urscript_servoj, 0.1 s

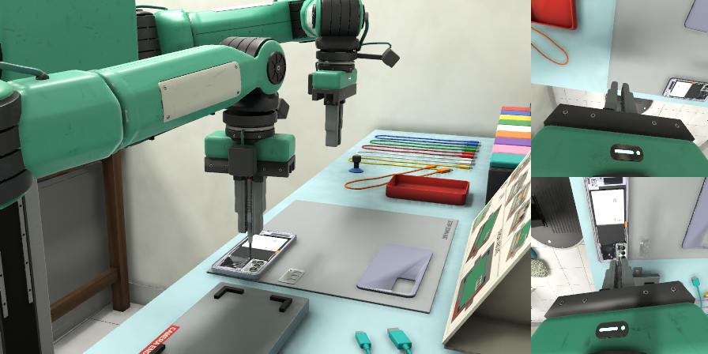R joints 82 35 -82 115 -95 96 161, 498 -106 70, 0 0 -100, 99 15 0, 8. L joints 100 47 -94 114 98 -90 66, 521 198 131, -1 0 -100, -1 -100 0, 8. Torso joints 531. Base. Camera 807 -786 337, -38 89 -26, 92 39 0
servoj([1.4269, 0.6151, -1.4226, 2.0102, -1.6530, 1.6765, 2.8031]) # right
rq_move(235) # right
servoj([1.7522, 0.8218, -1.6466, 1.9897, 1.7079, -1.5768, 1.1518]) # left
rq_move(236) # left
set_torso([0.531])
set_base([0.000, 0.000, 0.0000])

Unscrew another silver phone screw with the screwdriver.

servoj([1.4267, 0.6130, -1.4260, 2.0083, -1.6558, 1.6744, 2.8031]) # right
rq_move(255) # right
rq_move(234) # left
set_base([0.000, 0.000, 0.0003])
